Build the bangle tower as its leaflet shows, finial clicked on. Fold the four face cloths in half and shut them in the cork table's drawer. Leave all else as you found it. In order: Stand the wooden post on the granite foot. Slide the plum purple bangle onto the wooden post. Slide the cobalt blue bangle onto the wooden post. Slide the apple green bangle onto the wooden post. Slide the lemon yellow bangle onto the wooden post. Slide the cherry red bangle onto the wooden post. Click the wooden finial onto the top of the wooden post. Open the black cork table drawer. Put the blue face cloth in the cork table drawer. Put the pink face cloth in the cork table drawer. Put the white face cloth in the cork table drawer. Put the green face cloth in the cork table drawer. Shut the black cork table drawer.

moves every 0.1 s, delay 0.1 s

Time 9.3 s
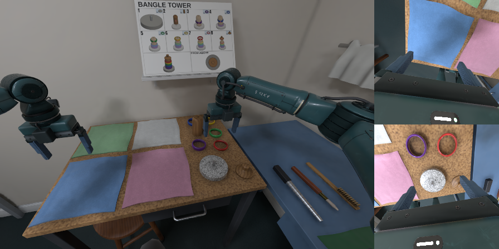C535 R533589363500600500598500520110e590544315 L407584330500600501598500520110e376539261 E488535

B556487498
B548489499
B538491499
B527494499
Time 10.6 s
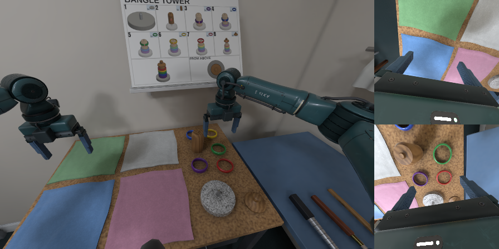C535 R533589363500600500598500520110e590544315 L407584330500600501598500520110e376539261 E488535

R486502507507500502487
R477503511511500502500
R472504515514500503491
R469506517516500503500
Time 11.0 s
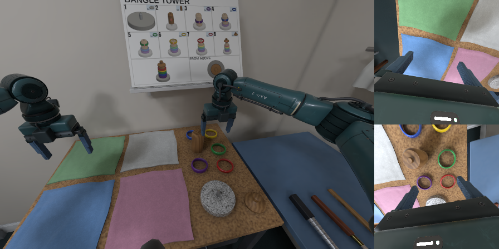C535 R526590366498599512598500520093e587545316 L407584330500600501598500520110e376539261 E488535

R471510517516500503495
R475519517512499503500
R483528517508500502500
R490534516504500501500
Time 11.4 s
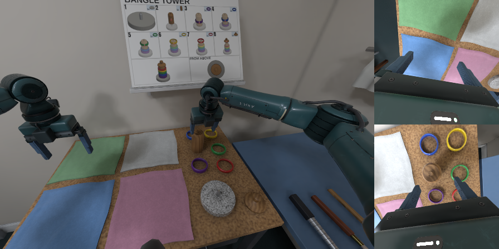C535 R515596374494595531598500521084e582549318 L407584330500600501598500520110e376539261 E488535

R495536514502500501497
R497532512
R498527510
R499519507
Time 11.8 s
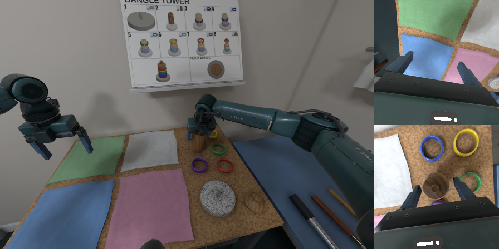C535 R513610379493594534598500521081e578555319 L407584330500600501598500520110e376539261 E488535

R499513504
R499506502
hold
hold
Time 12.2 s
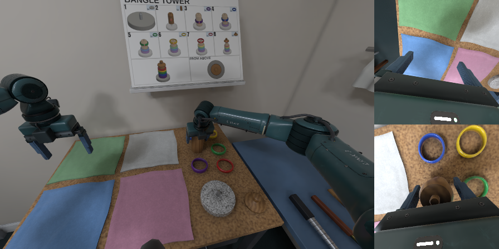C535 R512615381493594534598500521081e577557319 L407584330500600501598500520110e376539261 E488535

hold
R500500500500500500460
R500500500500500500460
R500500500500500500460
R500500500500500500460
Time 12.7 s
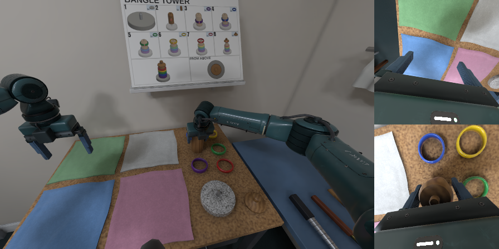C535 R512615381493594534598500521063e577557319 L407584330500600501598500520110e376539261 E488535

R500500500500500500460
R500500500500500500490
R500500500500500500490
R500500500500500500490
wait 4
R500490499
R501480496
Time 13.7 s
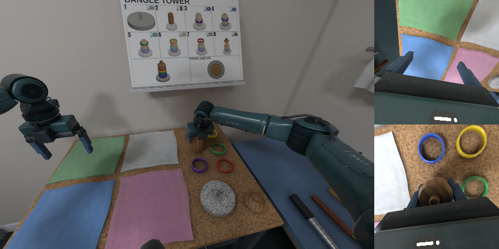C535 R513615381493594534598500521058e577556319 L407584330500600501598500520110e376539261 E488535

R503471489
R505468478
R508473468499500500500
R510481460
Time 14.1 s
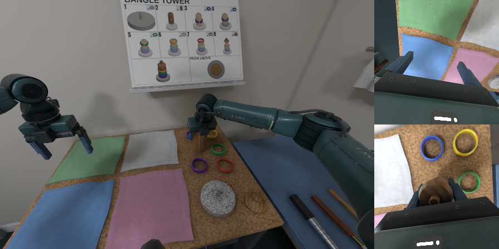C535 R514603374493594534598500521058e584551317 L407584330500600501598500520110e376539261 E488535

R511488457
R511490456
R510492455
R511493455
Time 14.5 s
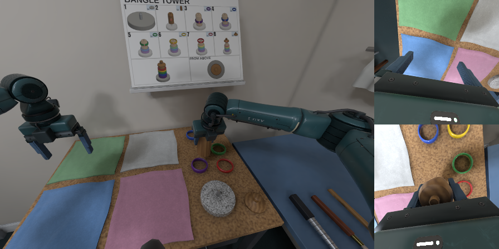C535 R518598356493594533598500521058e594550312 L407584330500600501598500520110e376539261 E488535

R511495455
R511497455
R510500455
R510502456
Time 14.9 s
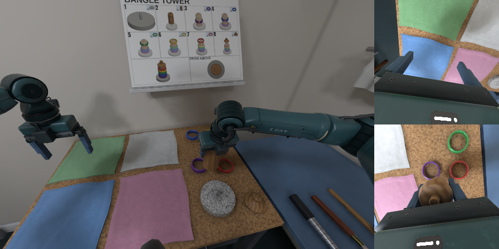C535 R523596337493594533598500521058e602549307 L407584330500600501598500520110e376539261 E488535

R509504461
R507504468
R505504476
R503503484
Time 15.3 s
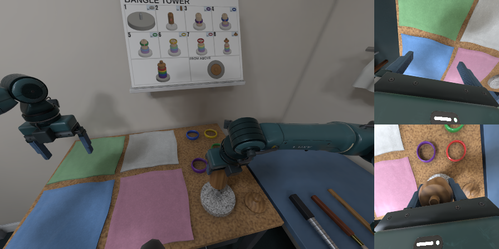C535 R526597322493594533598500521058e605550304 L407584330500600501598500520110e376539261 E488535

R501501492
hold
hold
R500500500
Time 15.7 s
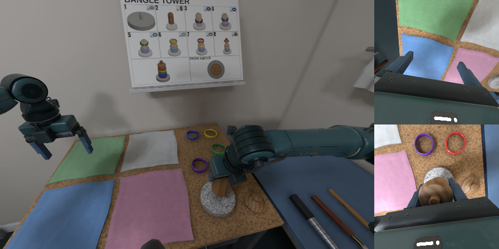C535 R527598319493594533598500521058e606550304 L407584330500600501598500520110e376539261 E488535

hold
R500501500
R500503500
R500505500
R500505499
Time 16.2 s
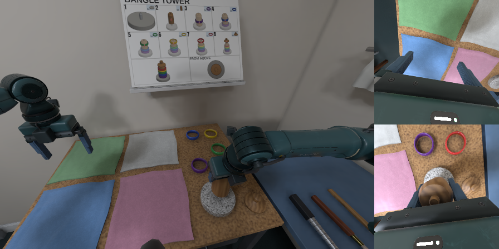C535 R527600319493594533598500521058e606551304 L407584330500600501598500520110e376539261 E488535

R500505499
R500505500
R500505500
R500505500
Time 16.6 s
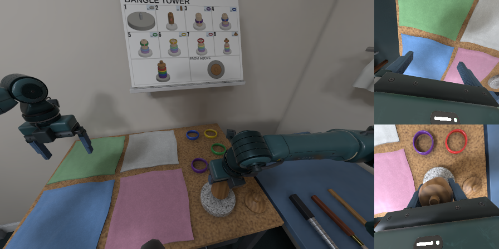C535 R527602319493594533598500521058e606552303 L407584330500600501598500520110e376539261 E488535

R500505500
R500506500
R501506499
R501506499
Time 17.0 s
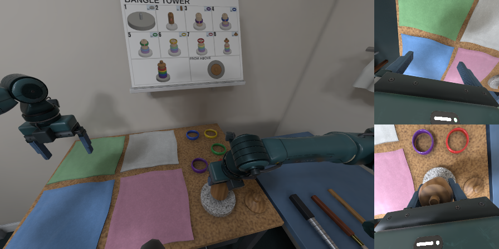C535 R527604319492594533598501521058e606553303 L407584330500600501598500520110e376539261 E488535

R501506499
R501506499
R501506499
R501506499
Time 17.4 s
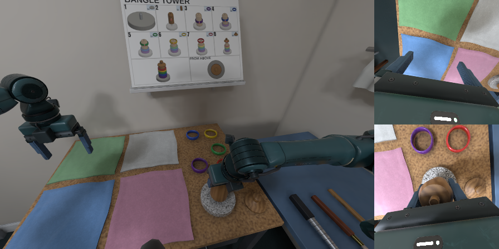C535 R527607319492594533598501521058e606555303 L407584330500600501598500520110e376539261 E488535

R501506499
R501506499
R501505499
R501504499
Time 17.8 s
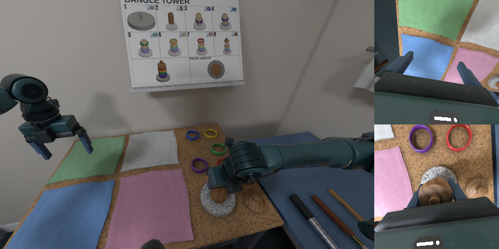C535 R527609319492594533598501521058e606556303 L407584330500600501598500520110e376539261 E488535

R501504499
hold
R501500499
hold
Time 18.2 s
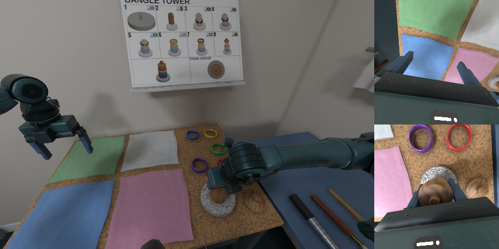C535 R527609319493594534598500521058e606556303 L407584330500600501598500520110e376539261 E488535

R501499499500500500500
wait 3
R501500499
hold
R501501499
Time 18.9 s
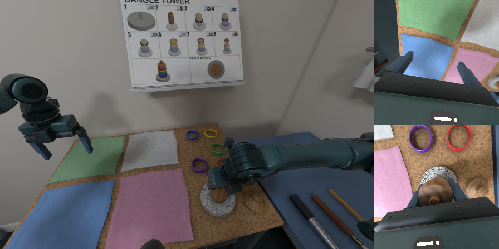C535 R527609319493594534598500521058e606556303 L407584330500600501598500520110e376539261 E488535

R501502499
hold
R501503499
R501504499
R501505499
R501506499
R501507499
hold
R500500500
R501500499
hold
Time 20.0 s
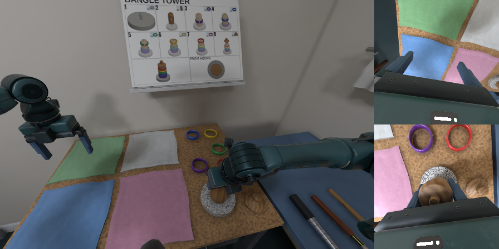C535 R527609319493594534598500521058e606556303 L407584330500600500598500520110e376539261 E488535

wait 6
R501499499
hold
R501498499
hold
hold
R500498499
hold
hold
hold
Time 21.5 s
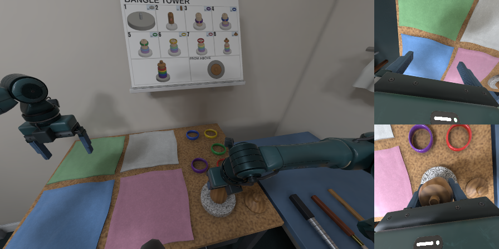C535 R527609319493594534598500521058e606556303 L407584330500600501598500520110e376539261 E488535

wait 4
R501498499
hold
hold
R500498499
hold
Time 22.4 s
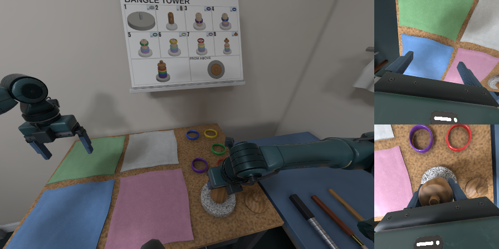C535 R527608319493594534598500521058e606555303 L407584330500600501598500520110e376539261 E488535

hold
R500498499
hold
hold
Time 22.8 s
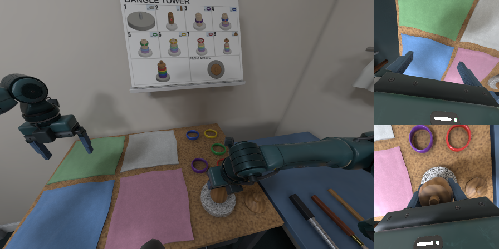C535 R527608319493594534598500521058e606555303 L407584330500600501598500520110e376539261 E488535

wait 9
R500500500
R500502500
R500503500
R500503500
R500503500
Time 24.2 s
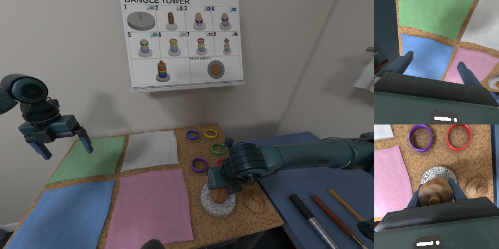C535 R527609319493594534598500521058e606556303 L407584330500600501598500520110e376539261 E488535

R500503500
R500504500
R500506500499500500500
R500507500
R500508500
R500510500
hold
R500511500
R500512500
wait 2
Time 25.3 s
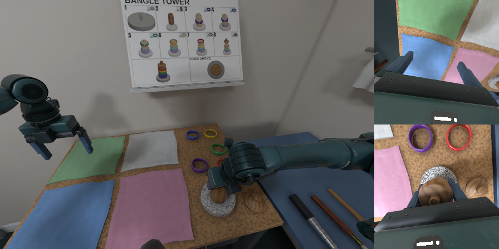C535 R527609319493594534598500521058e606556303 L407584330500600501598500520110e376539262 E488535

R500508500
R500505500
R500502500
R500501500499500500537
R500500500
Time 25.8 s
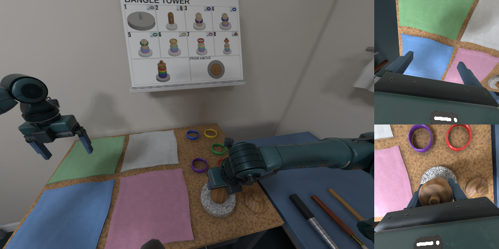C535 R527609319493594533598500521059e605556303 L407584330500600501598500520110e376539261 E488535

hold
hold
hold
hold
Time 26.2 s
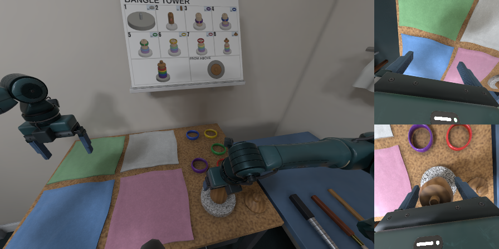C535 R527609319493594533598500521095e605556303 L407584330500600501598500520110e376539261 E488535

hold
hold
R500492501499500500500
R500483503497500499500
R498475509494500498500
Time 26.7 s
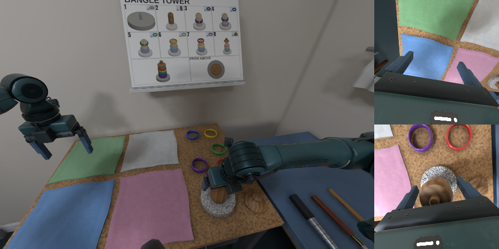C535 R527607319493595532598500521095e605554303 L407584330500600501598500520110e376539261 E488535

R495471515492500498500
R491476523491500498500
R488484531490500498500
R487492535491500498500
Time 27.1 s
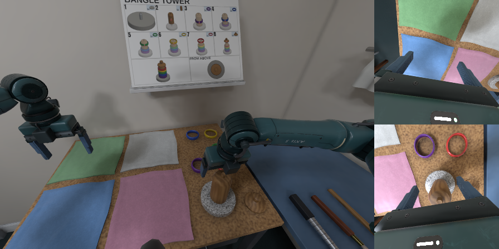C535 R524596327496598520598500521095e599549309 L407584330500600501598500520110e376539261 E488535

R486497537492500498500
R486502537492500498500
R486506536492500499500
R488515531494500499500
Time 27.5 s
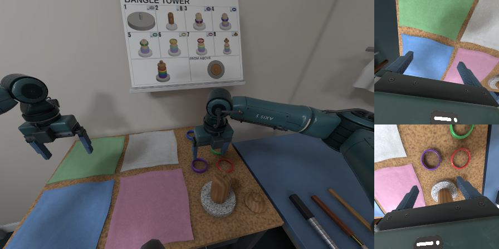C535 R518595343499600507598500521095e588549315 L407584330500600501598500520110e376539261 E488535

R490525525495500499500
R493534516497500499500
R496538507
R499536501
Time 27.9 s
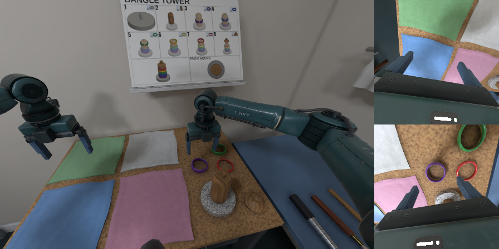C535 R514607352500600500598500521095e581555318 L407584330500600501598500520110e376539261 E488535

R500530500
R499522500
R499515500
R500507500
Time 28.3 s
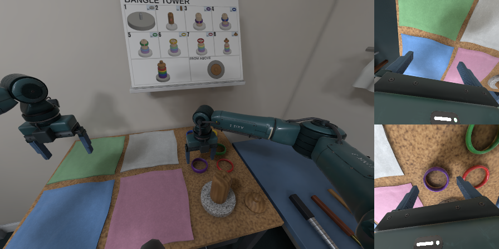C535 R514618352500600500598500521095e580559317 L407584330500600501598500520110e376539261 E488535

hold
R500500500
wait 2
R500502500
R500505500
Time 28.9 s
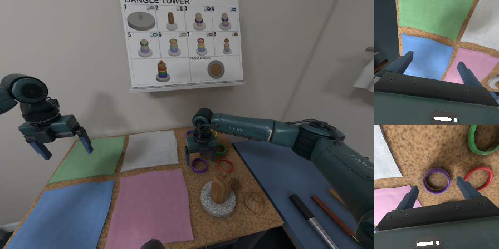C535 R514619352500600500598500521095e580559317 L407584330500600501598500520110e376539261 E488535

R500506500
R500506500
R500506500
R500506500
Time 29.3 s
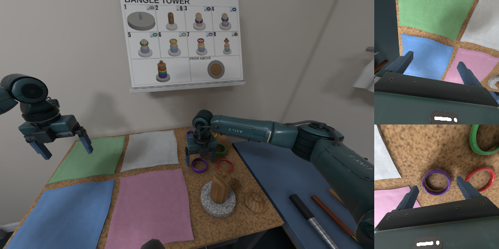C535 R514622352500600500598500521095e580560317 L407584330500600501598500520110e376539261 E488535

R500506500
R500506499
R500506500
R500506500
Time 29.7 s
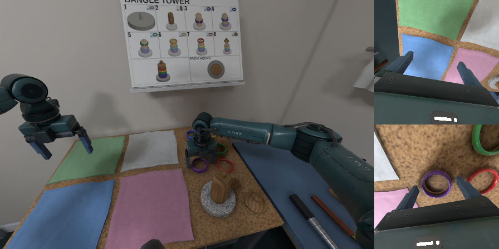C535 R514624352500600500598500521095e580562317 L407584330500600501598500520110e376539261 E488535

R500506500
R500506500
R500506500
R500506500
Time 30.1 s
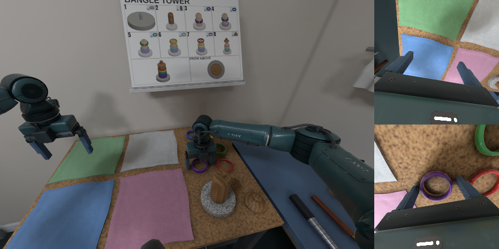C535 R514627352500600500598500521095e580563316 L407584330500600501598500520110e376539261 E488535

R500500500
hold
hold
hold
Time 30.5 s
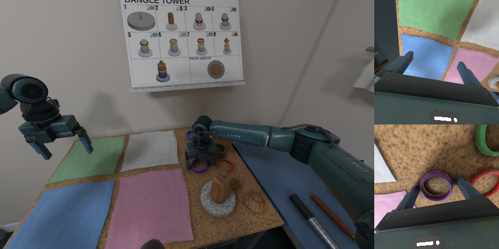C535 R514627352500600500598500521095e580562316 L407584330500600501598500520110e376539261 E488535

hold
hold
R500499500
hold
R500499500
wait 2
R500500500500500500496
hold
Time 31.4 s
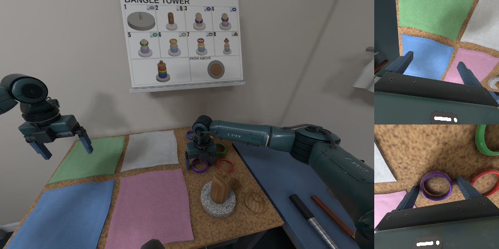C535 R514627352500600500598500521095e580562316 L407584330500600501598500520110e376539261 E488535

R500500500500500500496
R500500500500500500496
R500500500500500500496
R500500500500500500496
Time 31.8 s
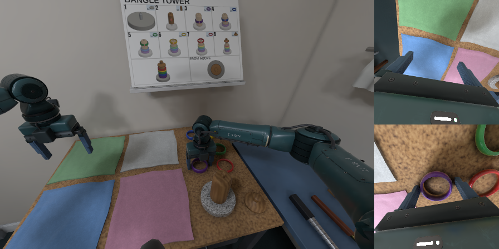C535 R514627352500600501598500521085e580562316 L407584330500600501598500520110e376539261 E488535

R500500500500500500496
R500500500500500500496
R500500500500500500496
R500500500500500500496
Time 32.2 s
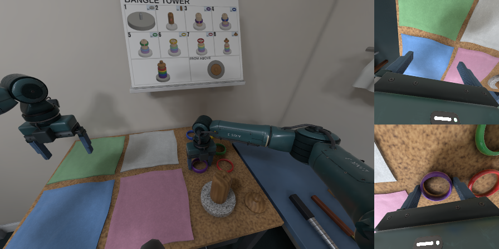C535 R514627352500600501598500521077e580562316 L407584330500600501598500520110e376539261 E488535

R500500500500500500496
R500500500500500500496
hold
R500500500500500500496
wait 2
R500491499
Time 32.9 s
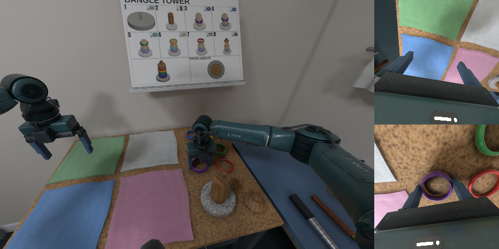C535 R514627352500600501598500521074e580562316 L407584330500600501598500520110e376539261 E488535

R501481499
R502470498
R502463498
R502459497499500500500
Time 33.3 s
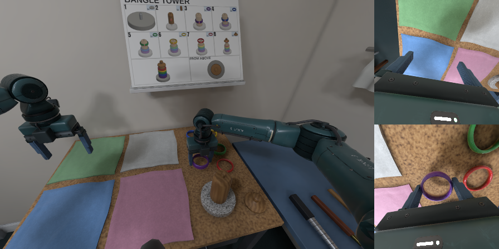C535 R515615351500600501598500521074e582557317 L407584330500600501598500520110e376539261 E488535

R502458497
R502458497
R503459496
R504460491
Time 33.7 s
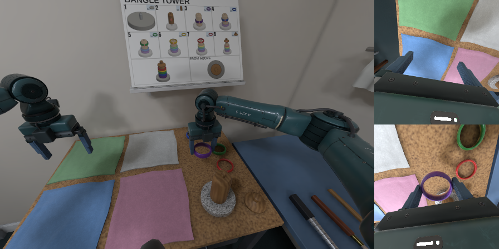C535 R516597349499600500598501521074e583550318 L407584330500600501598500520110e376539261 E488535

R506463486
R509470477
R512480469
R514490464
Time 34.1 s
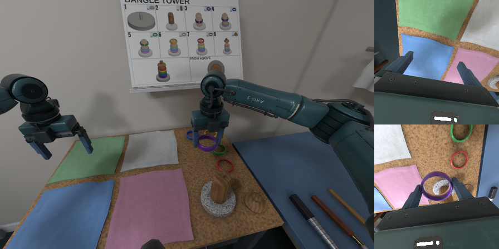C535 R519584340499600500598501521074e589545315 L407584330500600501598500520110e376539261 E488535

R514498462499500499500
R514502461
R514504462
R512508468
